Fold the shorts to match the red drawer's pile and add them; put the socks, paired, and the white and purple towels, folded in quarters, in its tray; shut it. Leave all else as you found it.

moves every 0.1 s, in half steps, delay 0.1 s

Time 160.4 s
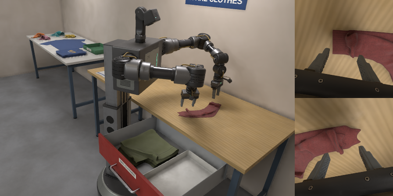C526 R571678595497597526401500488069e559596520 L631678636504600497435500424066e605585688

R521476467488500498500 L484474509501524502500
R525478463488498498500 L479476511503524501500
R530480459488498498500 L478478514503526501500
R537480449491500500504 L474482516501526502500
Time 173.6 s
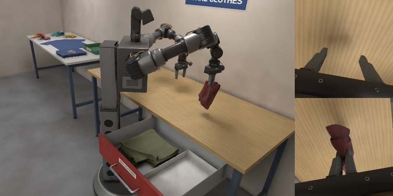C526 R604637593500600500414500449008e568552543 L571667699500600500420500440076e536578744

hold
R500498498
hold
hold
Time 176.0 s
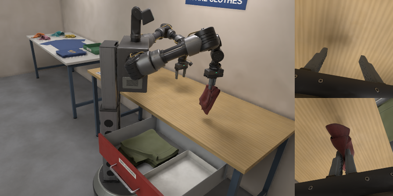C526 R600637573501600500406501467008e567550523 L571667699500600500420500440076e536578744

R482500422500522502500
R484500424500524502500
R484500424500524500500
R482500426500524500500
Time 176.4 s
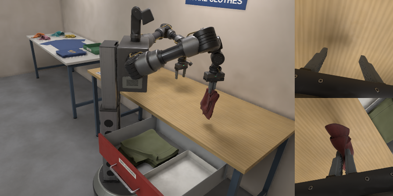C526 R596637558500600500402500482008e562549508 L571667699500600500420500440076e536578744

R482498428500522500500
R484498430498522500500e472498444
R486500430498522502500e470498448
R486500432500524502500
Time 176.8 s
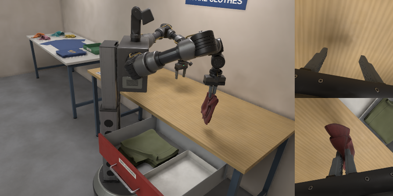C526 R592637543501600500400501498008e557550494 L571667699500600500420500440076e536578744

R486500432500524500500
R486500434500524500500
R486500434500522500500
R486502434498522500500
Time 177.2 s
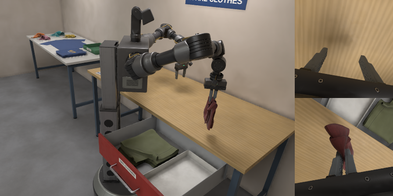C526 R589637528500600500401500515008e550552483 L571667699500600500420500440076e536578744

R486504434498522500500
R484510432500522500500e464510456
R484514430500522500500
R484520428500522500500
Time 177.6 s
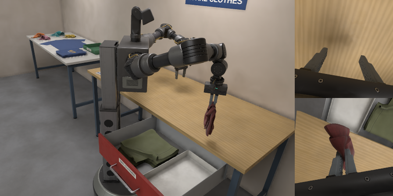C526 R586638514500600500405500530008e543554473 L571667699500600500420500440076e536578744

R484524428500524500500
R484528430500524500500
R486530434498522500500
R488532440500520500500
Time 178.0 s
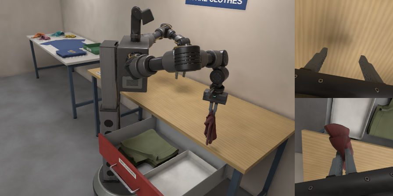C526 R583643500500600500411500546008e535560464 L571667699500600500420500440076e536578744

R488534444500522500500
R490536450500522500500
R494538458498522500500e488520486
R500538468498522500500e494514492
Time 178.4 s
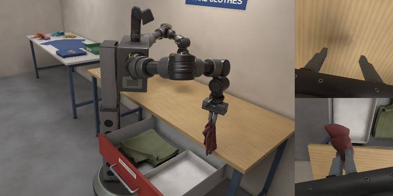C526 R580650488500600500419500559008e529566458 L571667699500600500420500440076e536578744

R502536476500522500500e496518492
R504538484500514498500e498530490
R508540488500508494500
R508544490498504492500
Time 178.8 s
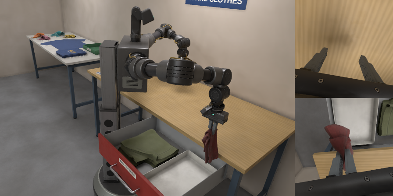C526 R580658482501600500428500569008e529571456 L571667699500600500420500440076e536578744

R508544492498502490500
R506548494500502492500
R508552494500504492500
R508556496500504492500e494542488
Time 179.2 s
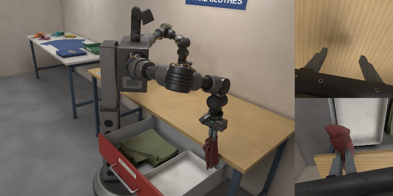C526 R582668481506600499429505570008e528577454 L571667699500600500420500440076e536578744

R506558496500502490500e492548488
R502558496498502492500e496546492
R502554496498504492500e496544494
R502536500
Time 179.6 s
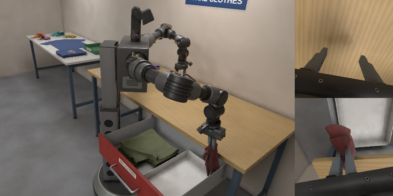C526 R583680480511599498431509571008e528585453 L571667699500600500420500440076e536578744

hold
R500500500500500498500
hold
hold
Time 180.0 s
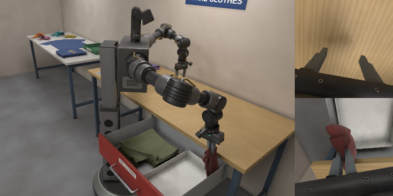C526 R584684479514599498432511572008e527589452 L571667699500600500420500440076e536578744

hold
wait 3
R500498500
hold
hold
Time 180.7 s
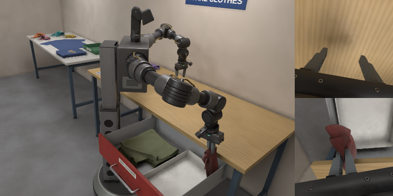C526 R583684479514599498432511572008e527589452 L571667699500600500420500440076e536578744

hold
R500512504500502498500
R500522506500504496500
R500528508500504494500
R500528508498504494500
